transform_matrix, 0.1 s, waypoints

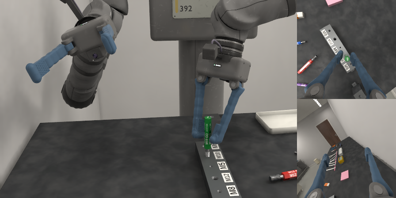R 637 -241 271, 100 0 -7, -2 -94 -34, 124. L 517 -11 75, 32 -23 -92, -58 -82 0, 25. Camera 1231 -57 421, -93 -9 -35, -8 100 -4
right matrix: 0.065 -0.024 0.998 0.637 -0.343 -0.940 0.000 -0.241 0.937 -0.342 -0.070 0.271; gripper: 0.124
left matrix: 0.750 -0.577 0.322 0.517 -0.530 -0.817 -0.230 -0.011 0.396 0.002 -0.918 0.075; gripper: 0.025

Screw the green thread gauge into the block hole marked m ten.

right matrix: 0.066 -0.024 0.998 0.637 -0.343 -0.939 0.000 -0.241 0.937 -0.342 -0.070 0.271
left matrix: 0.881 0.270 0.389 0.519 0.247 -0.963 0.109 -0.010 0.404 0.000 -0.915 0.076
